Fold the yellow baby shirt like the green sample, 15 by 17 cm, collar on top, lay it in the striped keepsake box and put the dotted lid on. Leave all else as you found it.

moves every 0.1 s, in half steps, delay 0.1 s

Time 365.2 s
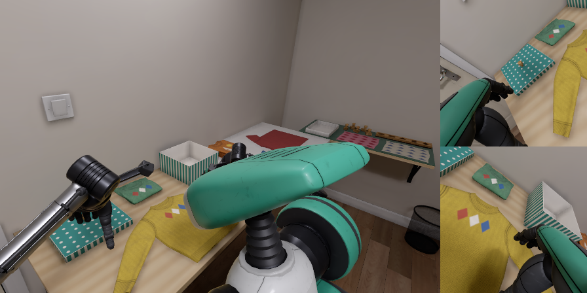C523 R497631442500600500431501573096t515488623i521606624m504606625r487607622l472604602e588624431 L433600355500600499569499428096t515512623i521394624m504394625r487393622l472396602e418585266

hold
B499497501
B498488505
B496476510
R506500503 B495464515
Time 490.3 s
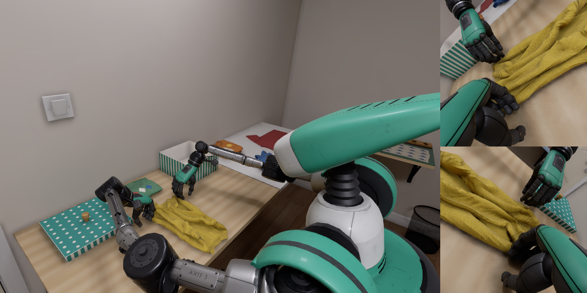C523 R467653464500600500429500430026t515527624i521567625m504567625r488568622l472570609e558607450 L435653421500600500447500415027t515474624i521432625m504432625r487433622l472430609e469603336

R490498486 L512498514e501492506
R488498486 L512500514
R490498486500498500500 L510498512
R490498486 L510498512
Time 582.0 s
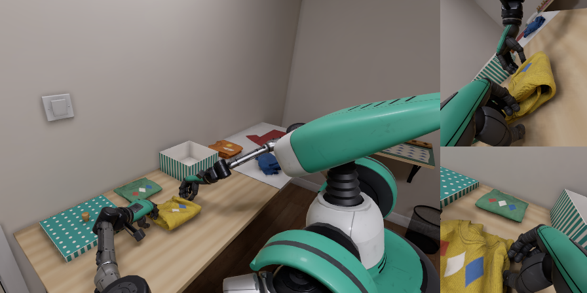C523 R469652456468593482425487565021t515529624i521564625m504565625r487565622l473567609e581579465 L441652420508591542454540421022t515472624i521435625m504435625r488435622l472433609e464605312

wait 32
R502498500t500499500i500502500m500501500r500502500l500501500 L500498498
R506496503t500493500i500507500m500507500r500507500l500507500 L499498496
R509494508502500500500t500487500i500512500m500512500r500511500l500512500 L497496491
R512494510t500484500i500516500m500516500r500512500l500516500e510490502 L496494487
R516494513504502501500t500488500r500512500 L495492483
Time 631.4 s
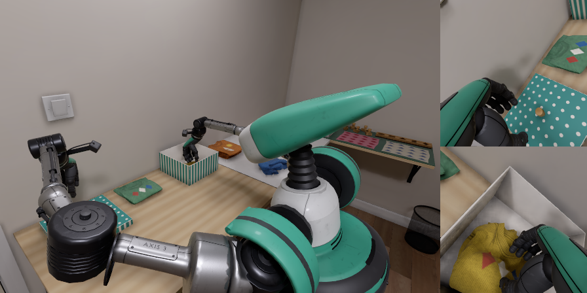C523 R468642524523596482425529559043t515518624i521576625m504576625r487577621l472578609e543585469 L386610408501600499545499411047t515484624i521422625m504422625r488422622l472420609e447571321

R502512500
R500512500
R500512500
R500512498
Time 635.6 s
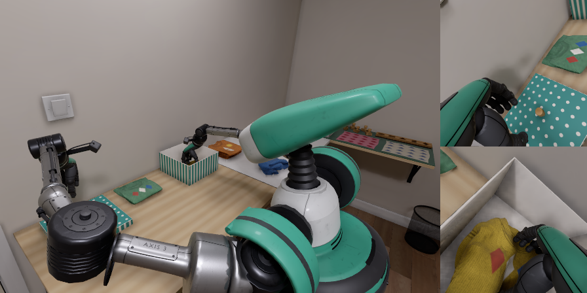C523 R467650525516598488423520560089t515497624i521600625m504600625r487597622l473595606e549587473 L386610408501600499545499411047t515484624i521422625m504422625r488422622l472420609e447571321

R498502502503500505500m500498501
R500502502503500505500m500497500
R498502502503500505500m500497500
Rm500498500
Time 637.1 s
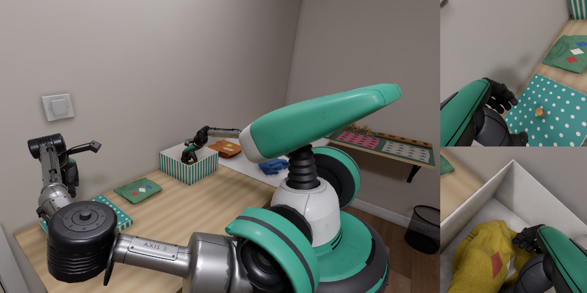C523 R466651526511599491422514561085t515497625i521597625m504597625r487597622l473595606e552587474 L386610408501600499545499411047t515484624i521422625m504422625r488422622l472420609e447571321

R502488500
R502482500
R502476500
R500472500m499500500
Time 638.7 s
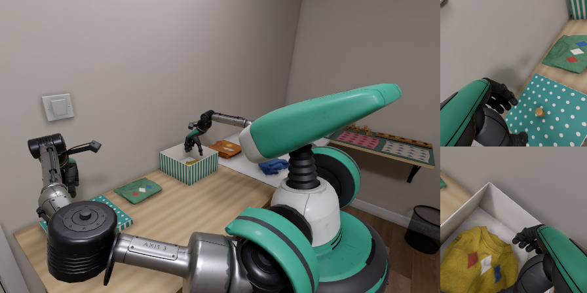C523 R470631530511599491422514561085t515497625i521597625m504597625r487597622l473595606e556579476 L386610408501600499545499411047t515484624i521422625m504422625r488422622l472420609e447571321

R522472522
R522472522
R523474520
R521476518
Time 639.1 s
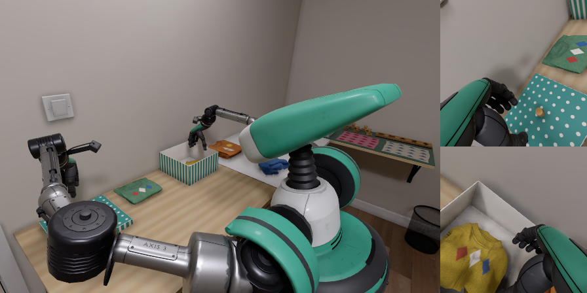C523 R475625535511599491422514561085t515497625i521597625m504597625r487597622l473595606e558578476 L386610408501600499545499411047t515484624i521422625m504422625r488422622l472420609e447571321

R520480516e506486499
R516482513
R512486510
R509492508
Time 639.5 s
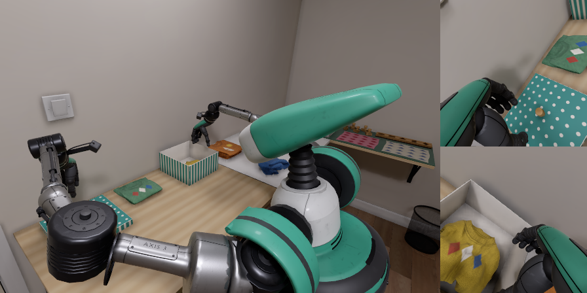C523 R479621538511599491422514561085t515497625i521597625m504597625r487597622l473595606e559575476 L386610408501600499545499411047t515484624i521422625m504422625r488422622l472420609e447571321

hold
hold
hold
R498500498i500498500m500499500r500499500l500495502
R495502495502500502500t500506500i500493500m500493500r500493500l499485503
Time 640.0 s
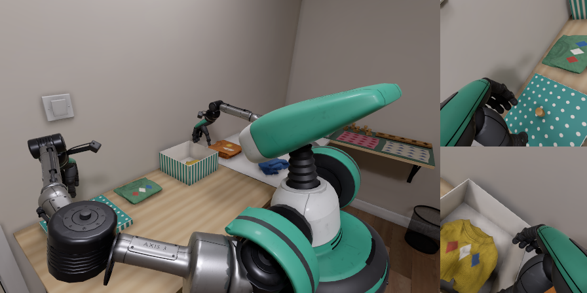C523 R480620539511599491422514561085t515497625i521597625m504597625r487597622l473595606e559575476 L386610408501600499545499411047t515484624i521422625m504422625r488422622l472420609e447571321

R489506492t500511500i500488500m500488500r500488500l499481502
R486508489502500502500t500510500i500488500m500488500r500488500
R480512486502500502500t500510499i500488500m500488500r500488500l500489500
R478516486504500503500t500510500i500488500m500488500r500488500
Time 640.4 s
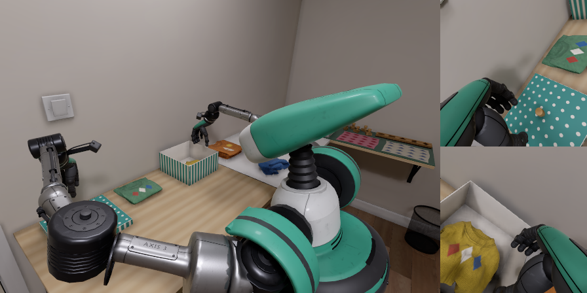C523 R477622537510599492422513561065t515506625i521586625m504587625r487586622l472577609e559576476 L386610408501600499545499411047t515484624i521422625m504422625r488422622l472420609e447571321

R476518484504500503500t500510500i500488500m500488500r500488500l500494500
R476518484503500505500t500511500i500488500m500488500r500488500l500495500
R475518481t500510500i500490500m500489500r500493500
R475520481503500505500t500511500i500495500m500495500r500495500
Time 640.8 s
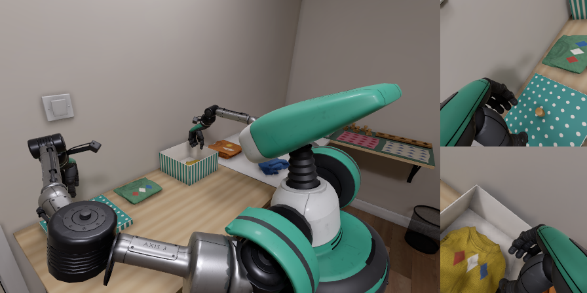C523 R473625535508599494422510561042t515516625i521573625m504574625r487573622l472570609e559577476 L386610408501600499545499411047t515484624i521422625m504422625r488422622l472420609e447571321

R475522483503500505500t500502500i500499500r500496500
R480522486503500505500t501510498i500493499m500496499
R484522487t500502500i500498500m500497500
R486520489502500502500t500508498i500497499m500498499
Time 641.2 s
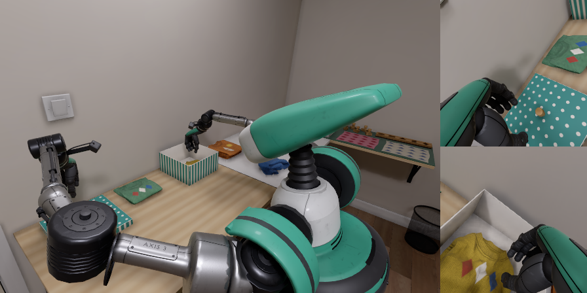C523 R467630531505600496421506562024t515526624i521565625m504566625r487565622l472567609e558579476 L386610408501600499545499411047t515484624i521422625m504422625r488422622l472420609e447571321

R490522490502500502500t501517495i499492498m500496499
R491522492504500503500t500500501i500502500m500501500
R495524495m500501501
R495524495501500504500t499490503
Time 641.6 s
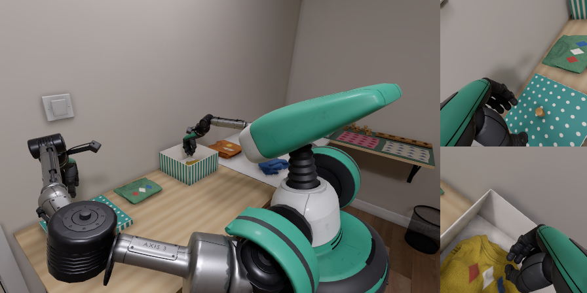C523 R465635529503600498421504562006t516539622i521558624m504562624r487565622l472567609e558580476 L386610408501600499545499411047t515484624i521422625m504422625r488422622l472420609e447571321

R495526495501500504500
R495528495e500504500
R495530495502500502500
R495526495
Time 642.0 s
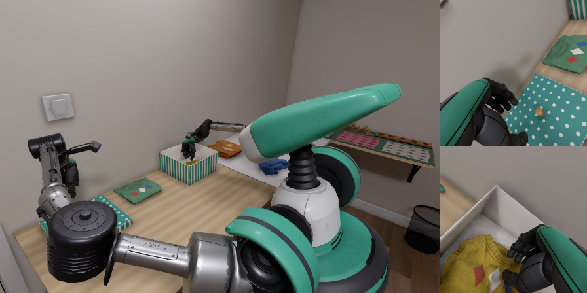C523 R464639528501600499421502562020t515530625i521564625m504564625r487565622l472567609e558582477 L386610408501600499545499411047t515484624i521422625m504422625r488422622l472420609e447571321

R497526495502500502500
R498526498
R498524498
R498522498502500500500
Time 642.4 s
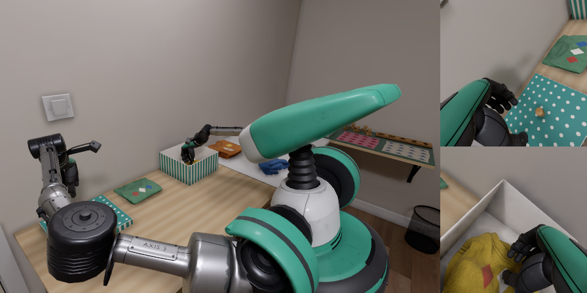C523 R463646528500600500421500562020t515529625i521564625m504564625r487565622l472567609e558584477 L386610408501600499545499411047t515484624i521422625m504422625r488422622l472420609e447571321

R500520500
R500518500
R500514500
R500510500
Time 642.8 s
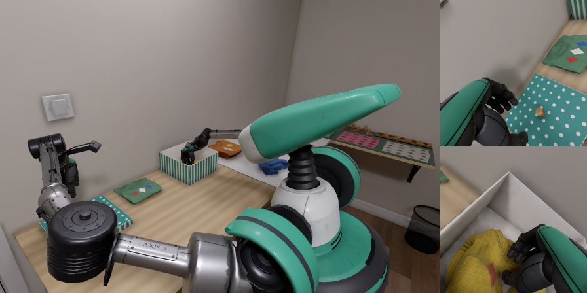C523 R462651527500600501421499562020t515529625i521564625m504564625r487565622l472567609e557586477 L386610408501600499545499411047t515484624i521422625m504422625r488422622l472420609e447571321

R502506500
hold
hold
Ri500500501
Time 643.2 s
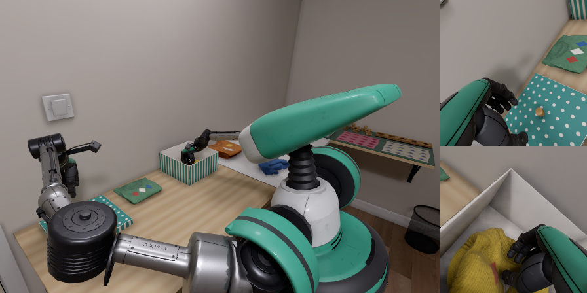C523 R462652527500600501421499562020t515530624i521564626m504564625r487565622l472567609e557587477 L386610408501600499545499411047t515484624i521422625m504422625r488422622l472420609e447571321

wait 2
R500502500
R500504500
R500506500
Rm501500500
R500504500
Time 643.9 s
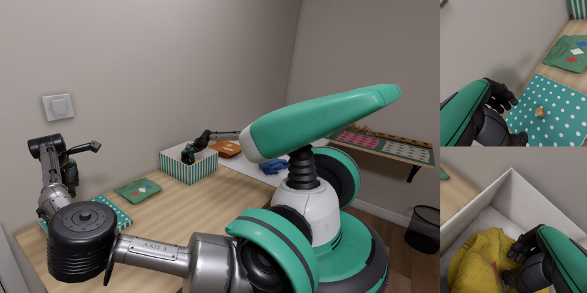C523 R462652527500600501421499562020t515530624i521564626m504564625r487565622l472567609e557587477 L386610407501600499545499411047t515484624i521422625m504422625r488422622l472420609e447571321

R500506500i500500499
Rt500499500
hold
hold
Rm499501500
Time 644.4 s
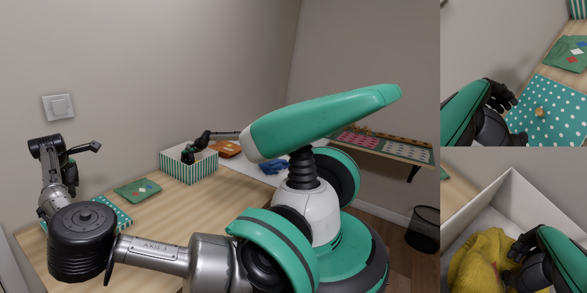C523 R462653528500600501421499562020t515529624i521564625m504564625r487565622l472567609e557587477 L386610407501600499545499411047t515484624i521422625m504422625r488422622l472420609e447571321

hold
R500504500i499500501
R498506502
R497506504
R495506503i500501500m500501501
R493506507
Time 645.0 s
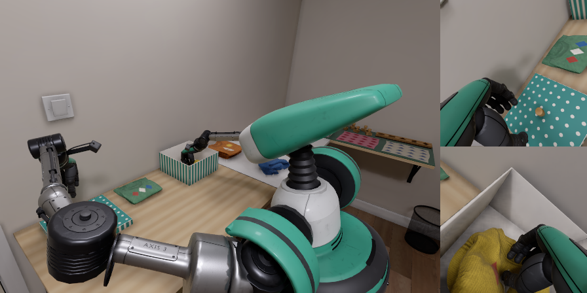C523 R462653528500600501421499562020t515528624i520563625m504564625r487565622l472567609e556588476 L386610407501600499545499411047t515484624i521422625m504422625r488422622l472420609e447571321

R490506508t500501500
R491508506i501503501
R491506506t500502500
R490506508i501504501
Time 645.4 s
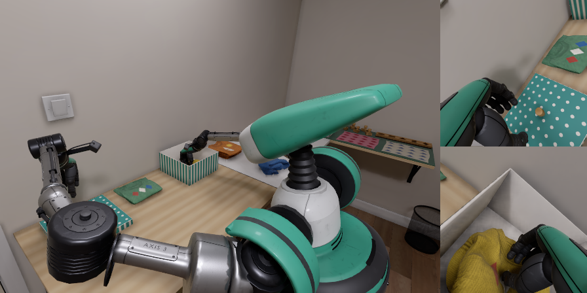C523 R460653529500600501421499562020t515528625i521562625m504563625r487565622l472567609e554589475 L386610407501600499545499411047t515484624i521422625m504422625r488422622l472420609e447571321

R490508508m500503502
R493508507i500504501
R493508505i500504501
R495508503t501502499m500503501
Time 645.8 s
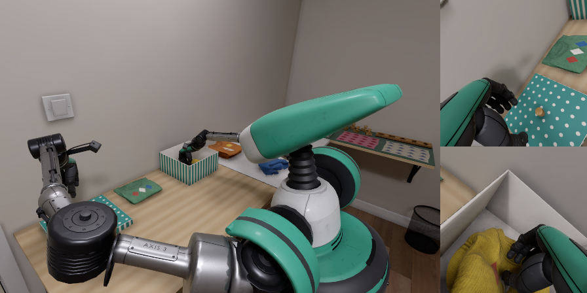C523 R459653530500600501421499562020t515529625i521563625m504563625r487565622l472567609e550590473 L386610407501600499545499411047t515484624i521422625m504422625r488422622l472420609e447571321

R495508503i500504501
hold
hold
Rt500501500m500504501
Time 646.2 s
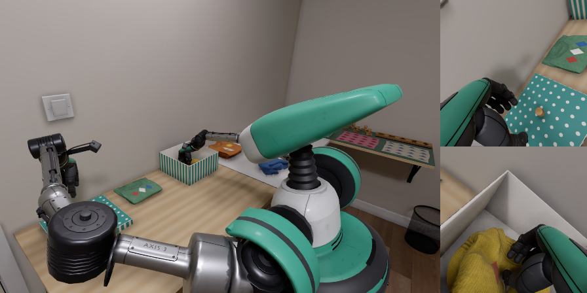C523 R458653531500600501421499562019t515530624i521564626m504564625r487565622l472567609e549591472 L386610407501600499545499411047t515484624i521422625m504422625r488422622l472420609e447571321

hold
R500502502
R500500500
R500498500
R500488498498500500500m500502501
R500478498t500500501
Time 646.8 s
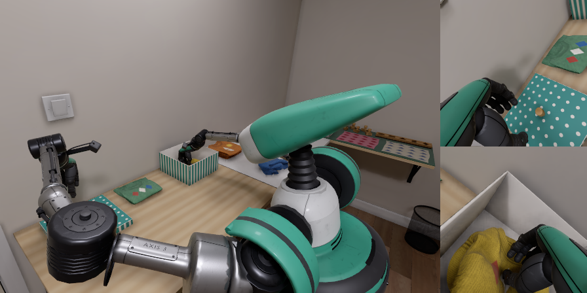C523 R458652531500600501421500562020t515530624i521565626m504566626r487565622l472567609e549591473 L386610407501600499545499411047t515484624i521422625m504422625r488422622l472420609e447571321

R501470496498500498500i500501500
R503466496497500495500t500499500i500498499m500498499
R501464494
R501466494496500497500
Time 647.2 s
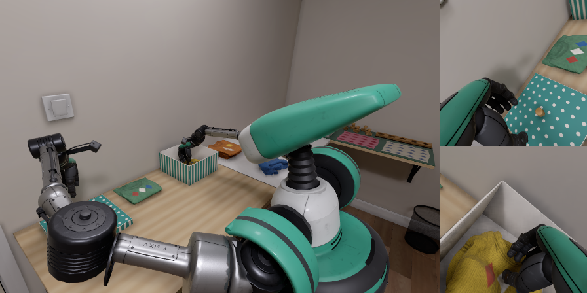C523 R458646530502600499421502562021t515530625i521566626m504566626r487565622l472567609e549588473 L386610408501600499545499411047t515484624i521422625m504422625r488422622l472420609e447571321

R503472494497500495500i500499500
R503476492497500495500m500499500
R504480487497500495500
R505486481495500495500
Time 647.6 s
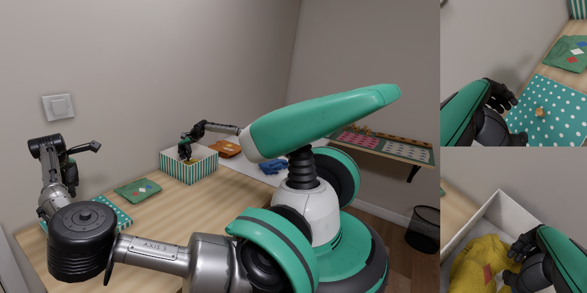C523 R459641529504600496422506562020t515530624i521565625m504564625r487565622l472567609e548586472 L386610408501600499545499411047t515484624i521422625m504422625r488422622l472420609e447571321

R505488472495500493500
R504490466494500491500
R505490462494500491500
R505492462492500490500
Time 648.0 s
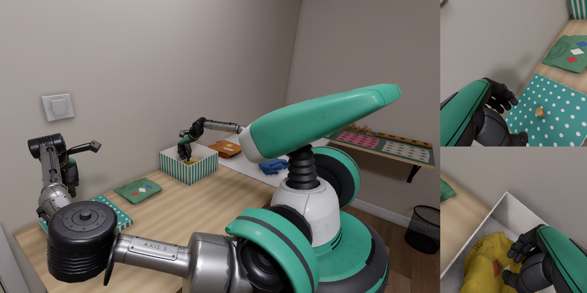C523 R460638523510599492422512562020t515530624i521564625m504564625r487565622l472567609e550583473 L386610408501600499545499411047t515484624i521422625m504422625r488422622l472420609e447571321

R506494468493500493500
R505496474495500493500
R507502485495500493500
R504506489
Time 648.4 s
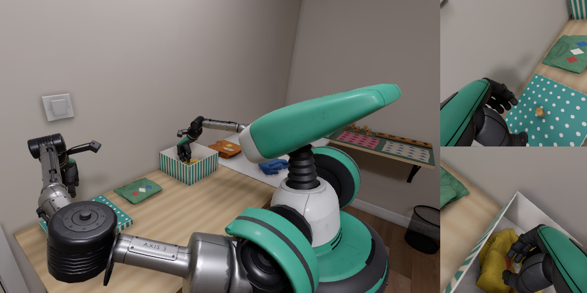C523 R461637516515598488423519561020t515530624i521564625m504564625r487565622l472567609e550581473 L386610408501600499545499411047t515484624i521422625m504422625r488422622l472420609e447571321

R504514490497500495500
R503518492497500495500e490502496
R503522492497500495500e490504496
R501524492496500497500e496506497
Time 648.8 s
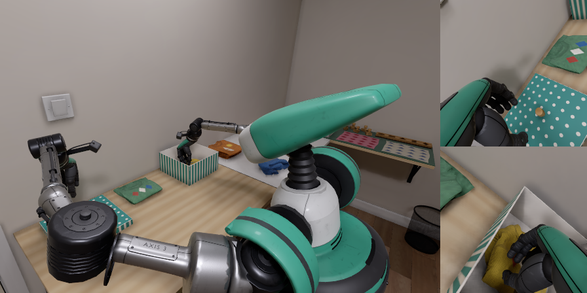C523 R462640515518597486424523560020t515530624i521564625m504564625r487565622l472567609e549582472 L386610408501600499545499411047t515484624i521422625m504422625r488422622l472420609e447571321

R503528492496500497500
R503530496498500498500
R503528496498500498500
R503528496498500498500
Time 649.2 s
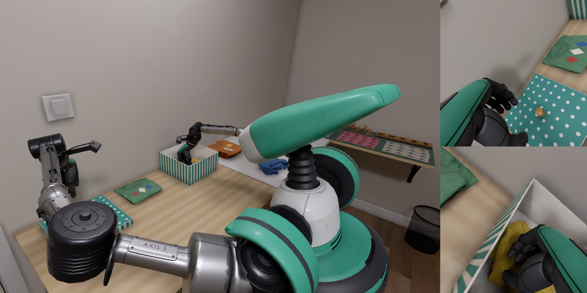C523 R462646513520597484424526560020t515530624i521564625m504564625r487565622l472567609e548584472 L386610408501600499545499411047t515484624i521422625m504422625r488422622l472420609e447571321

R503524496498500498500
R501520496
R500516498m500501500
R500512498
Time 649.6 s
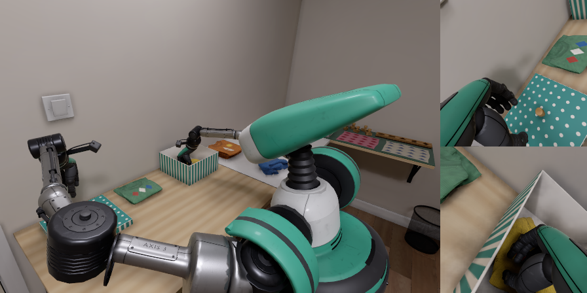C523 R462651513521596483424527560019t515530624i521564625m504563625r487565622l472567609e548586472 L386610407501600499545499411047t515484624i521422625m504422625r488422622l472420609e447571321

hold
R502506498498500498500m500502501
hold
Rm500503501
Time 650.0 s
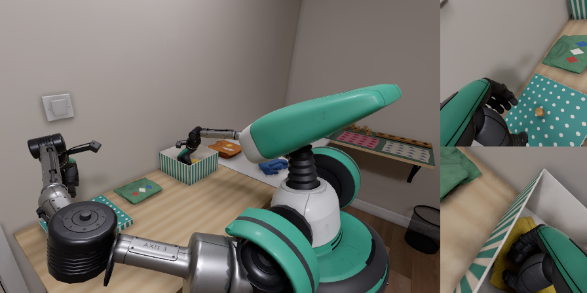C523 R462651513521596483425527560019t515530624i521564625m504563624r487564622l472567609e547587472 L386610407501600499545499411047t515484624i521422625m504422625r488422622l472420609e447571321

Rm500503502
Rt500499501
Rr501501500
Ri500501501
R500508500
Rm500504502
Ri500502500
R502506498r499500500
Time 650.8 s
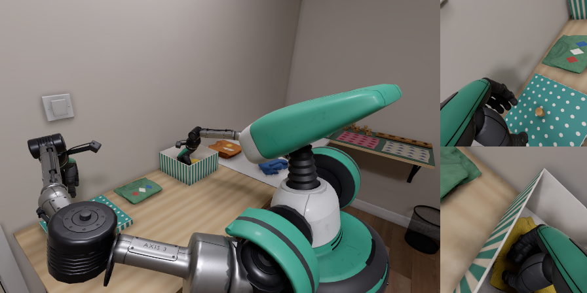C523 R462651513521596483425527560019t515529625i521563626m504563625r488565622l472567609e547587471 L386610407501600499545499411047t515484624i521422625m504422625r488422622l472420609e447571321

Rt499500499i501503500
hold
Rm499505501
hold
hold
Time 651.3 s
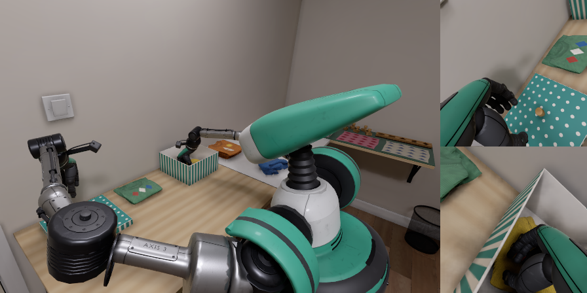C523 R462651513522596483425528560020t515530624i521564625m504564625r487565621l472567609e547587471 L386610407501600499545499411047t515484624i521422625m504422625r488422622l472420609e447571321

Rm500504502
Rt500499500i500502500r500499500l500499500
Rt501504499i500499499m500501500r500495500l500495500
Rt501508498i499496499m500499500
Rt501513497i499494499m500498500
Rt501513497i500494499m500498500
R502506498t501507498r500498500l500499500
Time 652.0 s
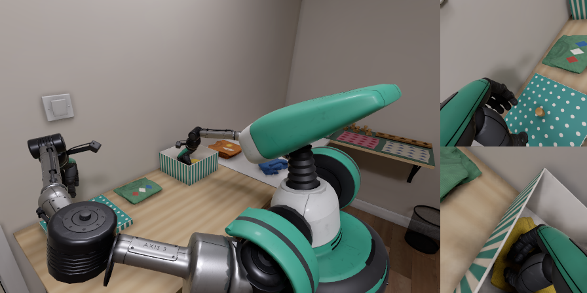C523 R462651513522596483425528560011t516536622i521561624m504562624r487561622l472562609e547587471 L386610407501600499545499411047t515484624i521422625m504422625r488422622l472420609e447571321

Rt500501500i500498500r500497500l500498500
Rt499496502i500500501m500500501
Rt499495502i500501501m500501501
Rr500498500l500498500
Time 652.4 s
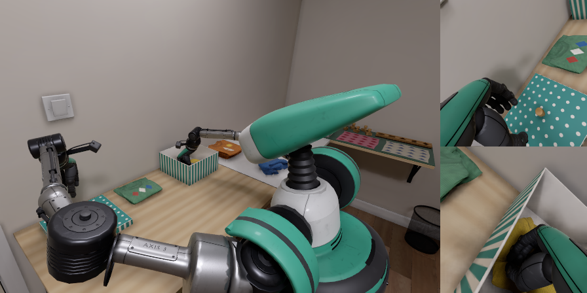C523 R462652512522596483425528560004t516541622i521558624m504560624r487559622l472560609e547587471 L386610407501600499545499411047t515484624i521422625m504422625r488422622l472420609e447571321

Rt499497501m500501501r500498500
Rt499497501
Ri500502501
Rl500499500
hold
Rt500499500r500498500
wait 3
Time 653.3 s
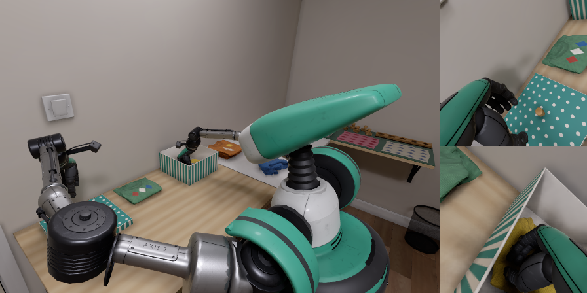C523 R462652512522596483425528560010t515535624i521558625m504560624r487556622l472558609e547587471 L386610407501600499545499411047t515484624i521422625m504422625r488422622l472420609e447571321

hold
hold
Rt500499500
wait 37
R500500500500500500500
hold
R502498500
R504492501m500501501
R504484501
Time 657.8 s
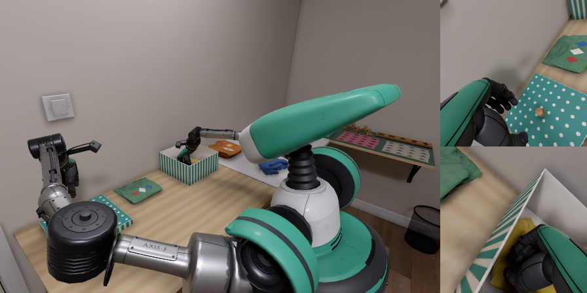C523 R462651512522596483425528560010t515534624i521559625m504560624r487556622l472558609e547587472 L386610408501600499545499411047t515484624i521422625m504422625r488422622l472420609e447571321

R502476502
R502472502
R502470502502498502500
R502470502t500495501i500504500m500504500r500509500l500508500
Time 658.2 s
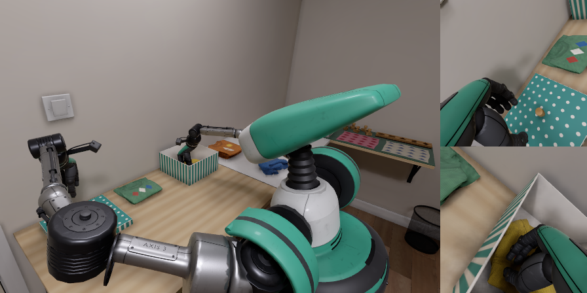C523 R463647513522596483425528560011t515534624i521560625m504561625r487555622l472558609e548585472 L386610408501600499545499411047t515484624i521422625m504422625r488422622l472420609e447571321

R503472505
R504476503l500508500
R503480505
R501482504
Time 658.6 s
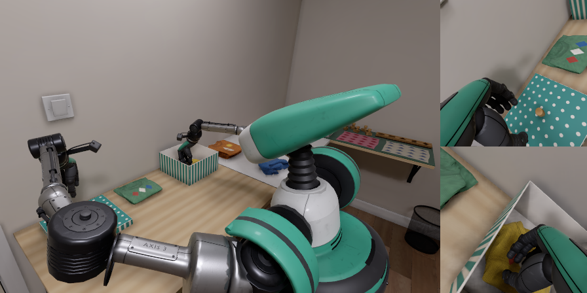C523 R463642514521596484424526559019t515530624i521564625m504564625r487564622l472565609e549583473 L386610408501600499545499411047t515484624i521422625m504422625r488422622l472420609e447571321

R503486507
R506490509
R512494514
R515494519
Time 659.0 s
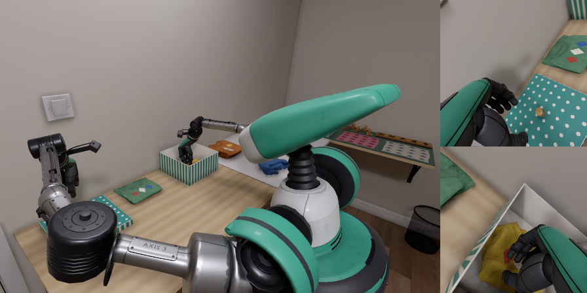C523 R464639515521596484424526559020t515529625i521564625m504564625r487564622l472567609e549582472 L386610408501600499545499411047t515484624i521422625m504422625r488422622l472420609e447571321

R520494524
R521494528
R523496528
R521496528
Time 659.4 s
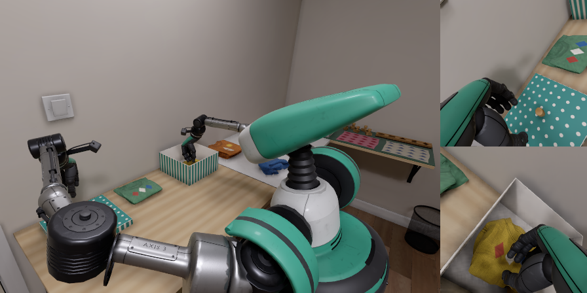C523 R467638519521596484424526559020t515529625i521564625m504564625r487564622l472567609e551582473 L386610408501600499545499411047t515484624i521422625m504422625r488422622l472420609e447571321

R521496528
R520494526
R519496522
R517498519
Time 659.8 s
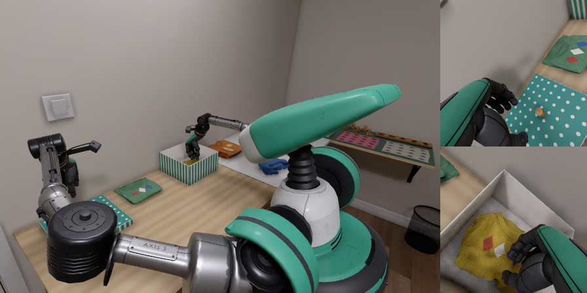C523 R472637525521596484424526559020t515529625i521564625m504564625r487564622l472567609e552583474 L386610408501600499545499411047t515484624i521422625m504422625r488422622l472420609e447571321

R514498515
R508498510
hold
hold
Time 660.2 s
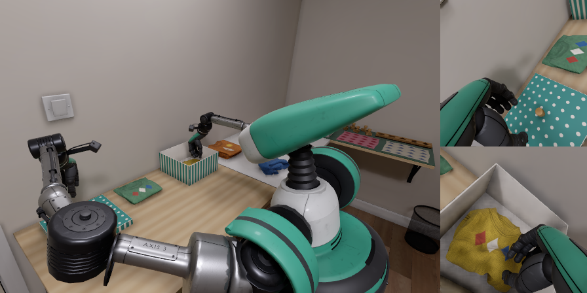C523 R475636529521596484424527559020t515529625i521564625m504564625r487564622l472567609e553583474 L386610408501600499545499411047t515484624i521422625m504422625r488422622l472420609e447571321

hold
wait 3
R500502500
R500504500
R500508498
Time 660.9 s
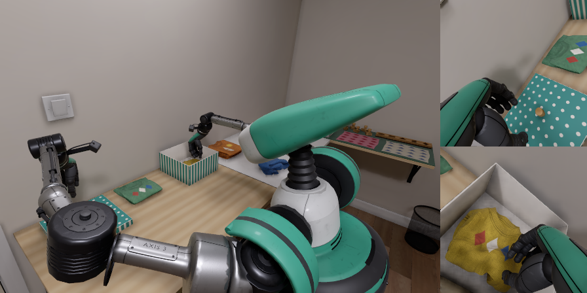C523 R475637529521596484424527559020t515529625i521564625m504564625r487564622l472567609e552583474 L386610408501600499545499411047t515484624i521422625m504422625r488422622l472420609e447571321

R500510498
R502510498e504496503
R500510498
R500510500
